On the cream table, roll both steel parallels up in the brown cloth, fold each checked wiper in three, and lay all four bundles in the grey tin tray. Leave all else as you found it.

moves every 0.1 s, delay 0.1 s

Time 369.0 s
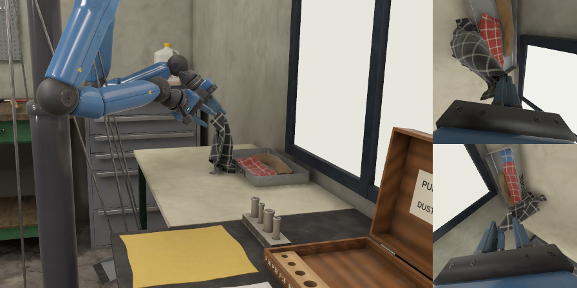C513 R495569630566547558440580504034e402539536 L508570656569572492571430491002e393551679

R500501494511509504500 L504500486
R500501494512510504500 L505500485
R500501495513510504500 L505500485
R499501495513509504500 L504500485
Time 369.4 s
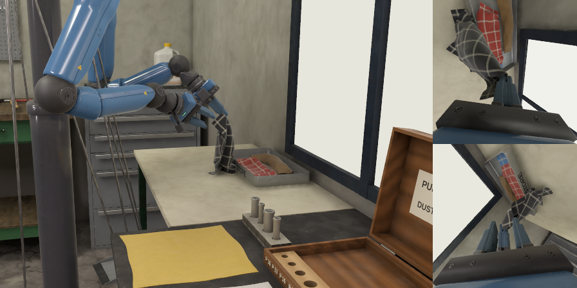C513 R494570627572541556438574526034e402537532 L509570650569572492571430491002e396552679

R499502495512509504500 L504500485
R500501496511509504500 L504499486
R500500497510508504500 L504499487
R500500497509507503500 L504500489
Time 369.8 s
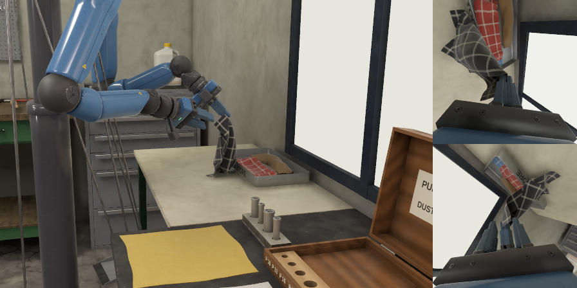C513 R494570625578534553439564547034e406536528 L511570643569572492571430491002e400552678

R500500497507506503500 L503500491
R500500498506505502500 L502499493
R500500499
L500500499
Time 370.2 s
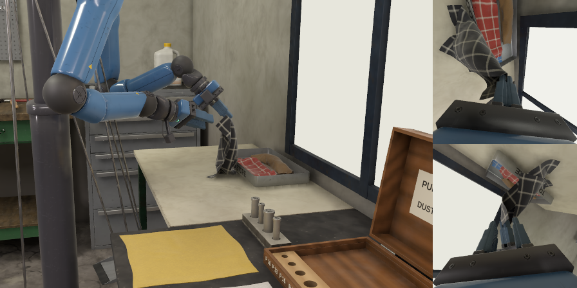C513 R494570624581531549442555560034e410536526 L512570639569572491571430491002e403552677

hold
hold
hold
hold
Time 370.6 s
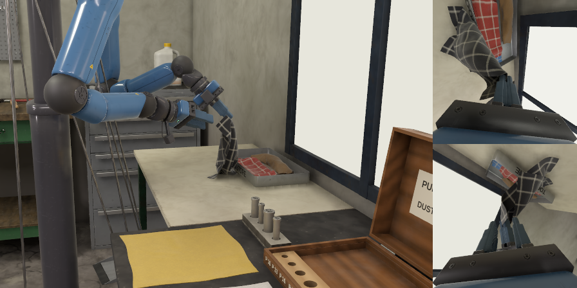C513 R494570624581531549442555561034e410536525 L512570639569572491571430491002e403552677

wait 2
R503501502500500500496
R507502504
R510503506
R511505508
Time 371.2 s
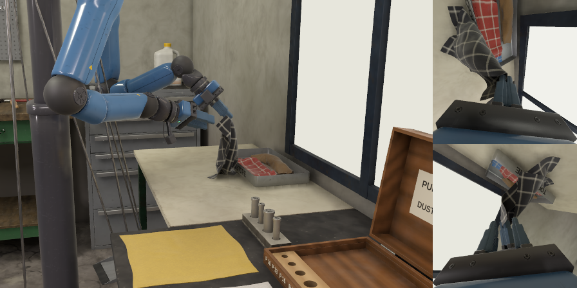C513 R496571625581531549443555561030e409537528 L512570639569572491571430491002e403552677

R512505509
R512505508
R512504508
R510504507
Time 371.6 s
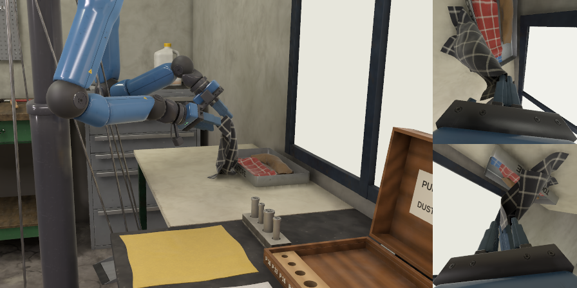C513 R501573628581531549443555561030e408540535 L512570639569572491571430491002e403552677

R507503505
R505502503
hold
hold
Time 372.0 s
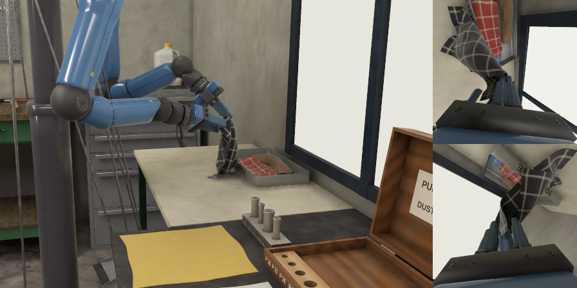C513 R505575630581531549443555561030e409542539 L512570639569572491571430491002e403552677

hold
R500500500500500500470
hold
hold
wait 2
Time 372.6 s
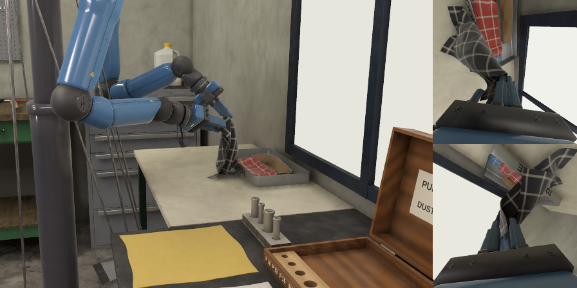C513 R505575631581531549443555561016e409543539 L512570639569572491571430491002e403552677

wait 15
L500500500500500500509
hold
hold
hold
hold
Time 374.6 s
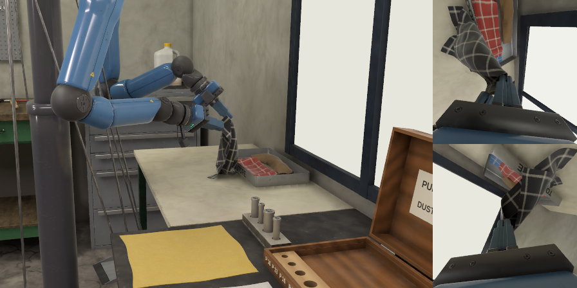C513 R505575631581531549443555561002e409543539 L512570639569572491571431491002e403552677

hold
hold
R500500499499499501500 L500499501500499500500
R501499499497496501500
R502498498496494501500 L500498501500498501509
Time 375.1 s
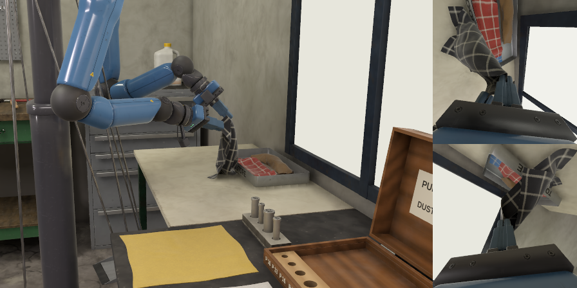C513 R505575631581532550442555560002e409543539 L512570639569572492572431492002e403552677

R503498497496494501500
R503498497496494501500 L499499501500498501500
R502498497496494501500 L499499502500497502500
R502498498496493501500 L500498502
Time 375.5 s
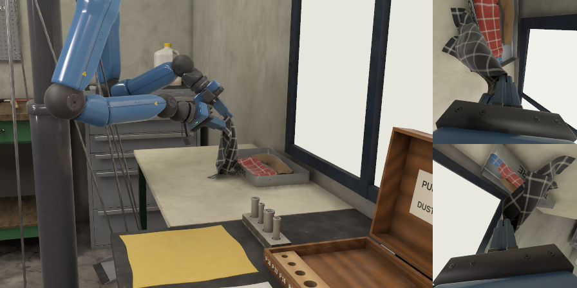C513 R506574629576536555436557551002e404542543 L512569639568573494573432494002e404552676

R503498498496493501500 L500498502500498501500
R502498498496493501500 L500498502500497501500
R501498498496494501500 L500498501500498501500
R502498498496494501500 L500498502500498501500
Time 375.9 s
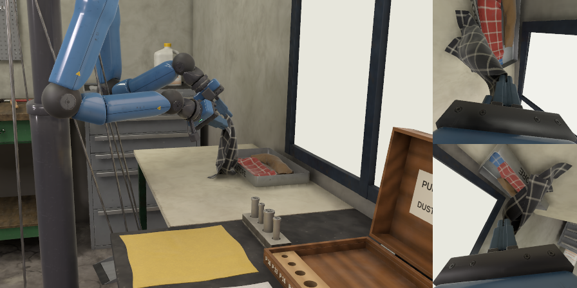C513 R508573628569540560430559541002e400543549 L512569640567575496574433496002e406552676

R502498498496493501500 L500498502500498502500
R502498498496493501500 L500498502501498502500
R503499498495494501500 L500499503500497501500
R503499498495494501500 L500499503500497501500
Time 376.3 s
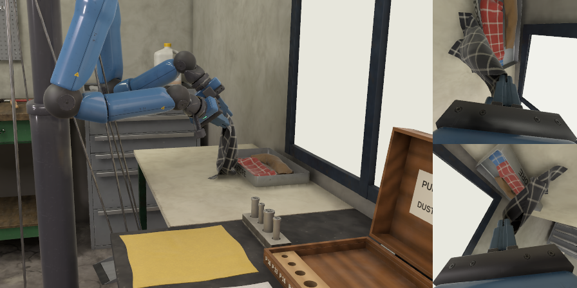C513 R508572628564544563426560532002e400544555 L512568640565576498576435498002e407552675

R502498498496494501500 L500498503500497501500
R502497498496494501500 L499498503500497501500
R503498498496494501500 L499498503500498502500
R503498497496495501500 L500498503500498502500
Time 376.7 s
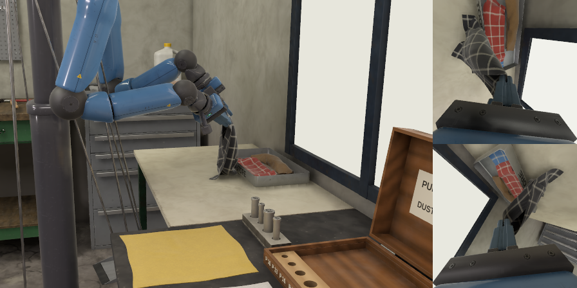C513 R510571627556549567423560520002e402546559 L512568641563577501577437501002e408552674

R503498497496495502500 L500499504500497501500
R503498498496495502500 L500499504501497501500
R503498498495495501500 L499499504501498501500
R503498498496495501500 L499499504500498501500
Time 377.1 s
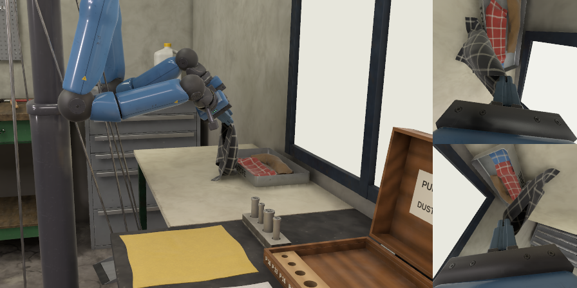C513 R511569627549554569420559511002e406547563 L512568642561579503579438504002e410552674

R503498498496495501500 L499499504500497502500
R504497497496495501500 L499499503500497502500
R504497497496495501500 L499499504500497501500
R504497497496495501500 L499499505500497501500
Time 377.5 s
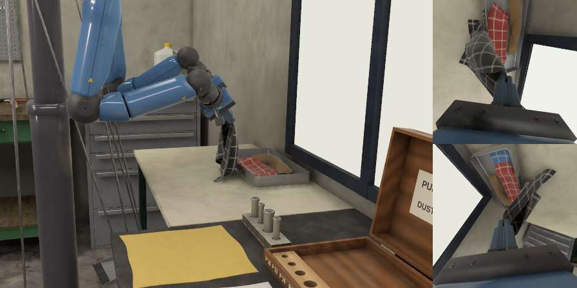C513 R512568626542558570419559501002e411549566 L512567643560580504580440507002e411552673

R503497497496495501500 L499499505500497502500
R503498498496496501500 L498499506501497502500
R502499498497497501500 L497500506501498502500
R502498498498498501500 L498499506500498502500
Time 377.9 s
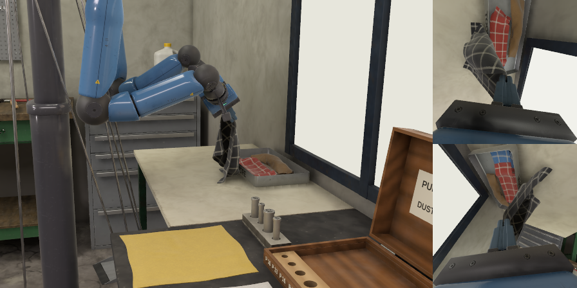C513 R513567626536561570419557492002e417550568 L512567645558581506581442510002e412552673

R502499498499499501500 L498499507
R501500498499499501500 L497500508500498501500
R501499498 L497500508
R501499498499500501500 L497500507501498501500
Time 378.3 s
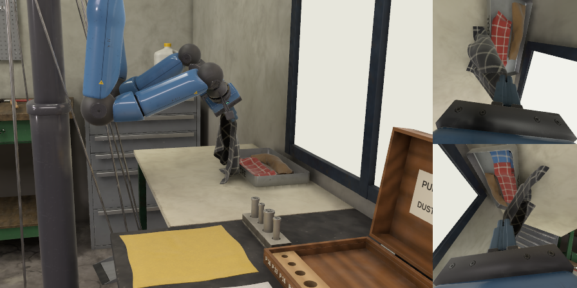C513 R514567626532563571418556488002e419551569 L511566647556583508582444512002e412552673

R501499498499500501500 L497500507
L498500507500499501500
R501500499499500501500 L498500507
R501500499499499501500 L497500507501499501500
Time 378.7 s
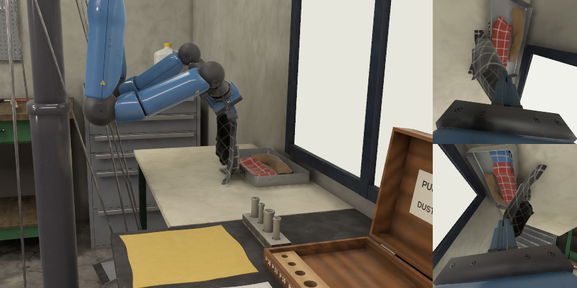C513 R514566625531564571418555487002e420551569 L510566650555583508582444514002e411552673

L497500507
L497500507500499501500
L497500507500499501500
R501500498499500501500 L498500507501499501500
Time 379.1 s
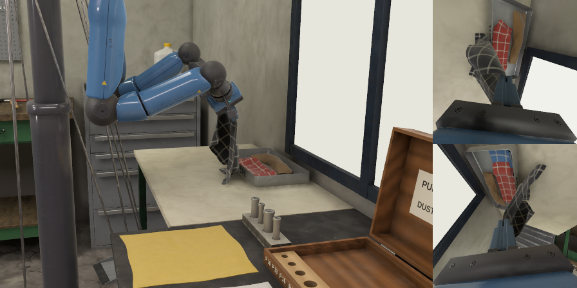C513 R514566625530564571417554485002e422551569 L509566652554584509582445514002e411552674

L498500507501499501500
L498500507500499501500
R501499499500500501500 L497500507500499501500
L497500507
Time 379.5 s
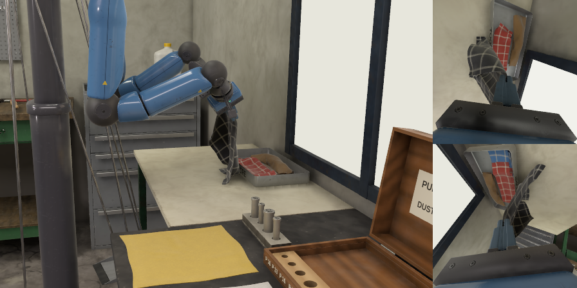C513 R514566625529565571417554485002e422551569 L509566655553584509583446515002e410552674

R501500498499500500500 L498500507500499500500
R501500498499500500500 L498500507500498501500
L498500505
hold
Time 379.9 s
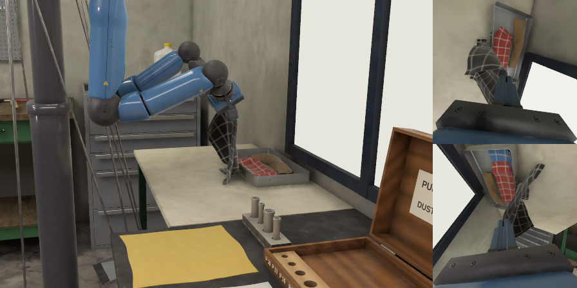C513 R514566625527565571417553484002e423551570 L508566657552585510583447517002e410552674

L499500501501500500500
hold
hold
hold
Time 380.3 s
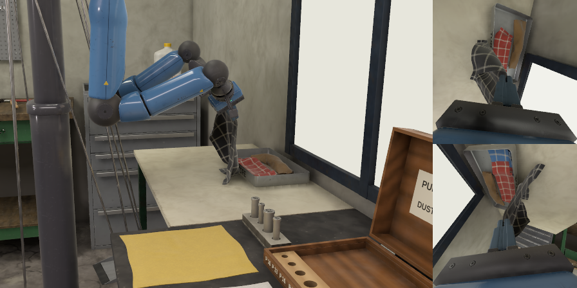C513 R514566625527565571417553483002e423552570 L508565657552585510583447517002e410552674

hold
hold
hold
hold
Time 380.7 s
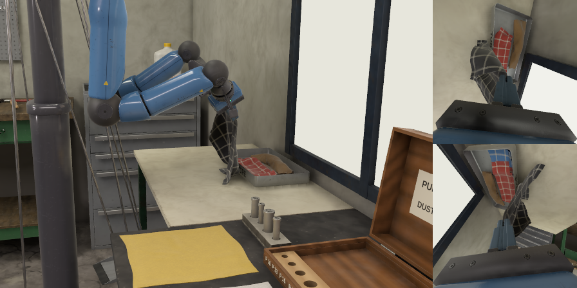C513 R514566625527565571417553483002e423552570 L508565657552585510583447517002e410552674

hold
hold
hold
hold
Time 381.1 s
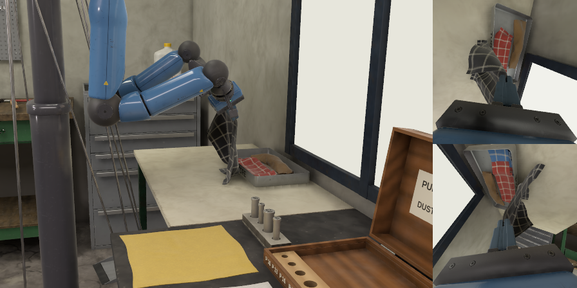C513 R514566625527565571417553483002e423552570 L508565657552585510583447517002e410552674

hold
hold
hold
hold
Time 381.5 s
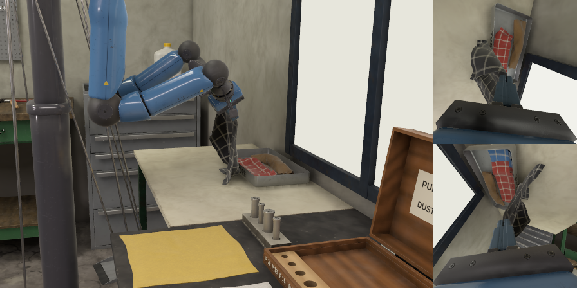C513 R514566625527565571417553483002e423552570 L508565657552585510583447517002e410552674

hold
hold
hold
hold
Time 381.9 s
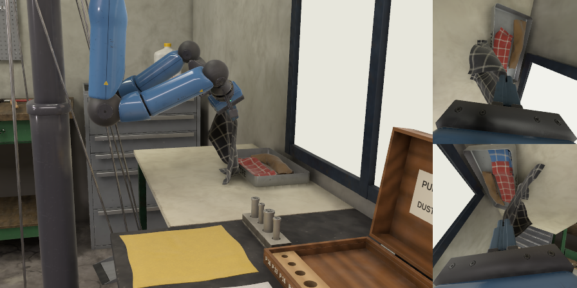C513 R514566625527565571417553483002e423552570 L508565657552585510583447517002e410552674

hold
hold
hold
hold
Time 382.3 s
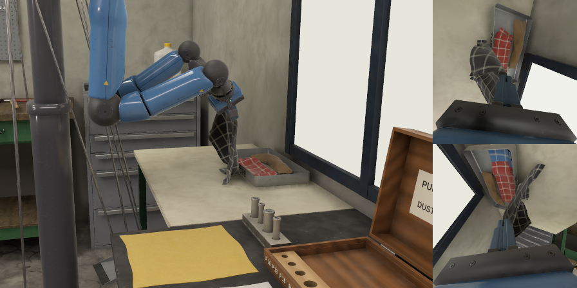C513 R514566625527565571417553483002e423552570 L508565657552585510583447517002e410552674

hold
L499500502
L498500504
R501499499499500501500 L498499506
R501498499 L498498506
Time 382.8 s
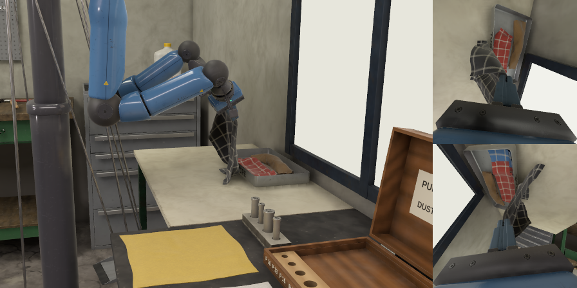C513 R514566625527565571417553483002e423552570 L508565658552585510583447517002e409552674

R501498499 L498499506500499501500
R501498498 L497499507
R501498498 L497498507
R501498499 L498498506
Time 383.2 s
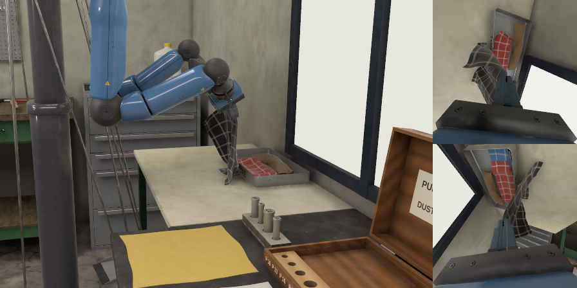C513 R514565625526565571417552483002e424552570 L507564661552585510583447517002e409552675

R501498499499500501500 L498498506
R501498499 L498498506501499501500
R501498499 L498499506
R501498499 L498499507
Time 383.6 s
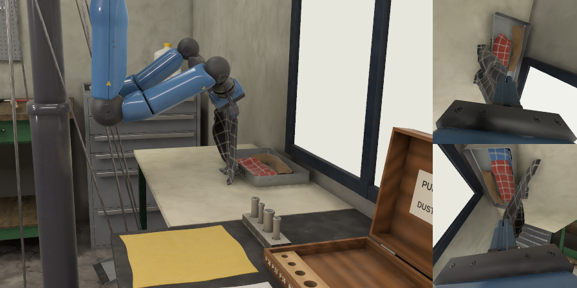C513 R514564625525566571416552482002e425552570 L507563663551585511583448518002e409552675

R501498499 L497498507
R501498499500500501500 L497498506
R501498498 L498498506500499501500
R501498498 L498498506
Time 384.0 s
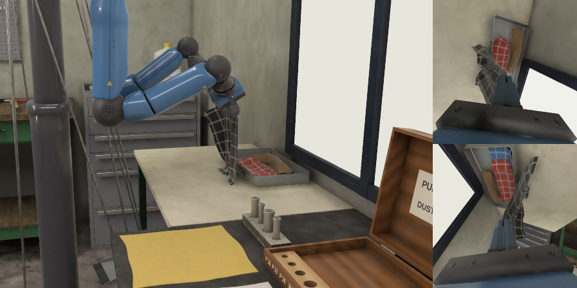C513 R515563625525565571416552482002e426552570 L506563665551585511583448518002e408552675

R502498499 L498498506
R502498499 L497499506
R501498499499500501500 L497499507
R500497499 L498498507
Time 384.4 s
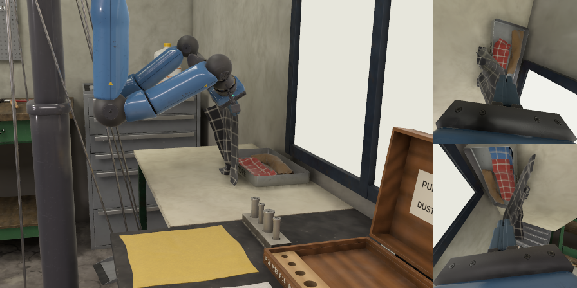C513 R515562625524566572416551482002e427552570 L505562667550586511584448518002e408552675

R501497499 L498498506500499501500
L498498506
R502498499 L498498506
R501498499 L498498506
